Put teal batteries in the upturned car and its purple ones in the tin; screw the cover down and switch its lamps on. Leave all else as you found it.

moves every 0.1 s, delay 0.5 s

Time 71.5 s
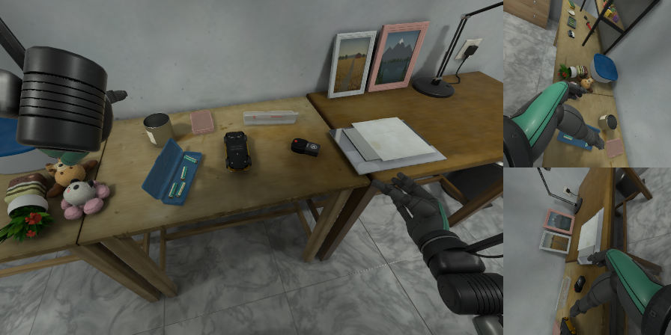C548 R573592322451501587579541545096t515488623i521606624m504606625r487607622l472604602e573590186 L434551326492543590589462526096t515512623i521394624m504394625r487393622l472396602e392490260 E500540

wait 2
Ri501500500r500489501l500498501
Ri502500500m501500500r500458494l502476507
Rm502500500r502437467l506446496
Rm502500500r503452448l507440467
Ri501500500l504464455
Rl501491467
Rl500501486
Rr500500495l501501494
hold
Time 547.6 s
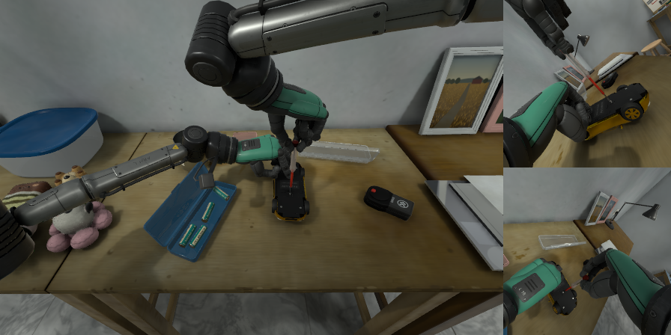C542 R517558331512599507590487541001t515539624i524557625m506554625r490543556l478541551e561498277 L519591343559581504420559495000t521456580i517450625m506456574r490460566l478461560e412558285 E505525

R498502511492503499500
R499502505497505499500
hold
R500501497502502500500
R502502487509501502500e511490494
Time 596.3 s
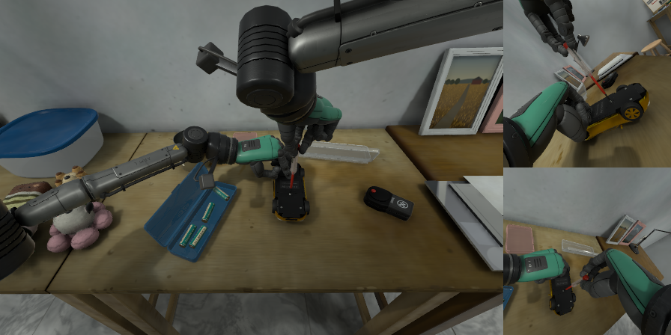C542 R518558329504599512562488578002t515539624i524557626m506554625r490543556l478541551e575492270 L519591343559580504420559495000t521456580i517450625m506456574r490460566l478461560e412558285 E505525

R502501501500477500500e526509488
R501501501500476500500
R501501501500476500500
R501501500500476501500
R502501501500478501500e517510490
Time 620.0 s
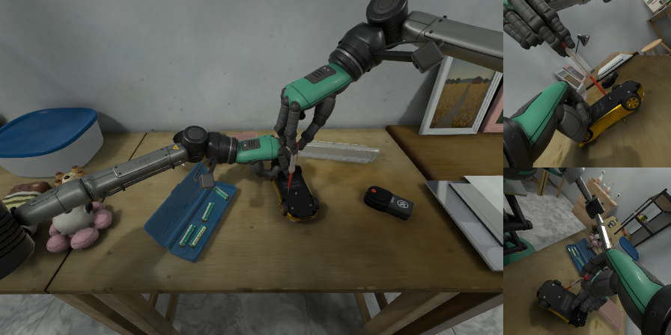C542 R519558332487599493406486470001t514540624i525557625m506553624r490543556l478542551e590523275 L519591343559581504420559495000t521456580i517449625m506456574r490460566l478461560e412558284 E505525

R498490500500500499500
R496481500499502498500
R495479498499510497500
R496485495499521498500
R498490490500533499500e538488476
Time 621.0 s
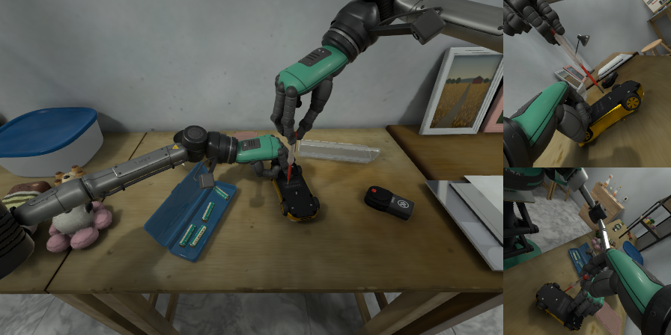C542 R517552331491599492405489470001t515540624i524558626m506553624r490543556l478541551e587519276 L519591343559580504420559495000t521456580i517449625m506456574r490460566l478461560e413557284 E505525

R495499486500543501500 Li499498500
R494496487501542501500
R494500487500542500500e488470491
R494500488499543499500e484481504
R493501489499544499500e476483513
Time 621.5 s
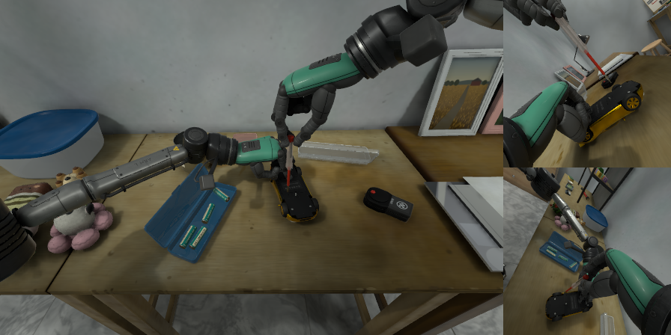C542 R515550325488599500410490543000t514540624i525557626m506553624r490543556l478542551e604510260 L519591343559581504420559496000t521456580i517450625m506456574r490460566l478461560e413558285 E505525

R493501489500545500500e467484520
R492501488500546499500e457480522
R491502488500546499500e447478522
R490503488499546499500e441478519
R491504488499546499500e440483516
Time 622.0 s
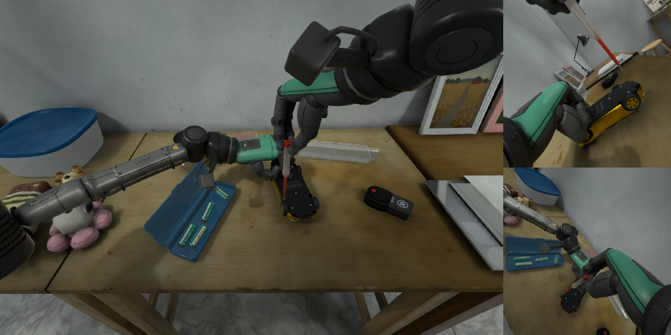C542 R513549318491599508462489592000t514540624i525557626m506553624r490543556l478542551e602495252 L519591343559581504420559495000t521456580i517450625m506456574r490460566l478461560e412558285 E505525

R492505488498546500500e444491515 Li499497500
R494506488497546502500e452499514
R498507489496544504500e466504512
R502510490494540507500e479504507
R509512491492534512500e502505504
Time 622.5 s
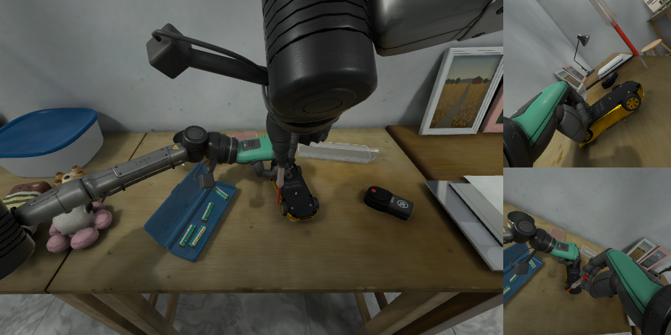C542 R509550313498599512538489592000t514540624i525557626m506553624r490543556l478542551e581486262 L519591343559581504420559495000t521456580i517450625m506456574r490460566l478461560e412558285 E505525

R516514492491528518500
R524517494491523522500
R528521495491520525500
R528522496492515525500
R524522497494511523500
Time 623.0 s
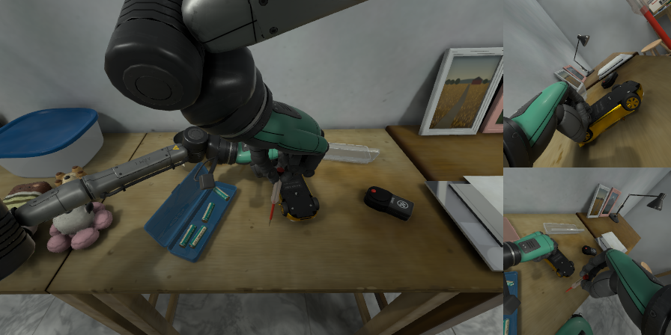C542 R507554307500600508591497541000t514540624i525557626m506553624r490543556l478542551e562484267 L519591343559580504420559495000t521456580i517449625m506456574r490460566l478461560e413558285 E505525

R520521499495506520500
R518521501497502518500t500508498m501500500e538524485 Li500498500
R517521502498500517500t499506499i498493498m501500501
R516521501498500516500t499506498l501499501
R516522501498500516500
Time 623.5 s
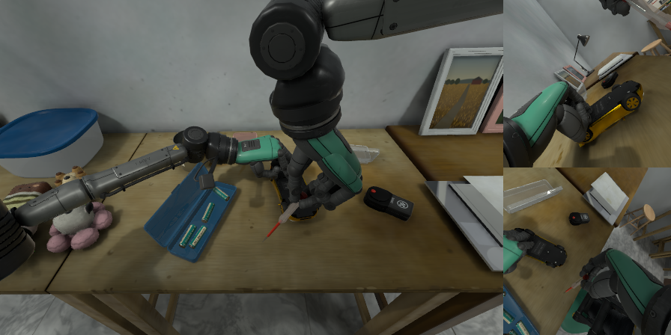C542 R517563304465594500594535501000t514540624i525557626m506553624r490543556l478542551e583493266 L519591343559581504420559495000t521456580i517449625m506456574r490460566l478461560e412558285 E505525

R516522502498500516500i498493497
R515521502498500516500 Li499498500
R513519501498501515500
R510518501499501513500
R508516501499500511500
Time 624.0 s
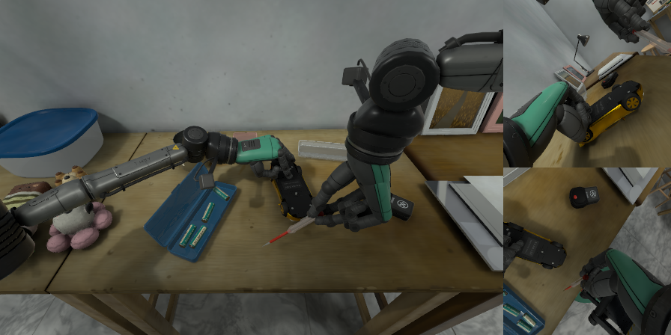C542 R525573304437577498577563493001t514540624i525558626m506553625r490543556l478542551e604506258 L519591343559581504420559495000t521456580i517449625m506456574r490460566l478461560e412558285 E505525

R507515501499500511500
R507514501499500511500
R507515501499500511500
R506515501499500510500
R505512501499500508500
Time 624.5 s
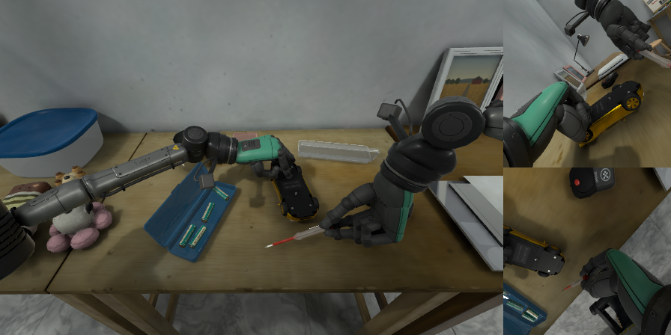C542 R531583304418558496558581491001t513540624i525557626m506553625r490543556l478541551e615519249 L519591343559581504420559495000t521456580i517450625m506456574r490460566l478461560e412558285 E505525

hold
Rt501506498
hold
hold
hold
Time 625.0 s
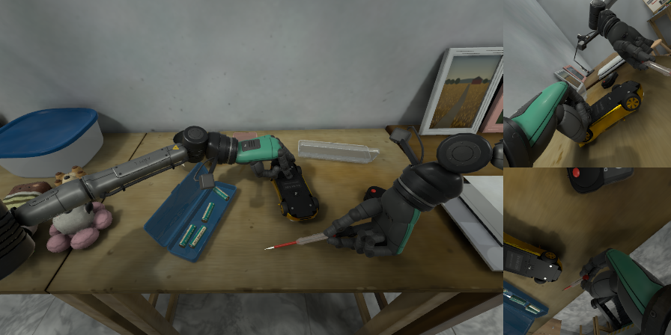C542 R534590305409541495541590490001t513540624i525557626m506553625r490543556l478541551e619526244 L519591343559581504420559495000t521456580i517450625m506456574r490460566l478461560e412558285 E505525

hold
R499499500
hold
hold
hold
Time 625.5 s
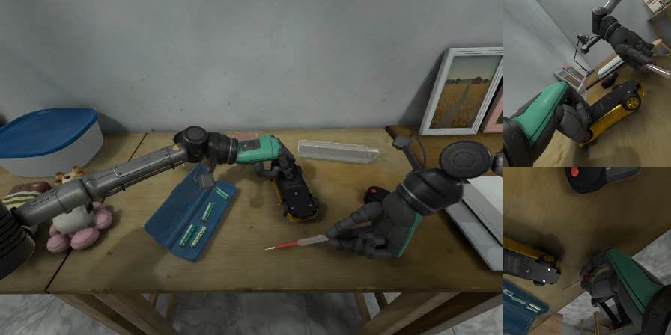C542 R535591305408538495538592489001t514539624i525557626m506553625r490543556l478541551e619527243 L519591343559581504420559495000t521456580i517450625m506456574r490460566l478461560e412558285 E505525

R500501499
R500503499
R500505500
R500505500
R500505500
R500505500
R500505500
R500505500
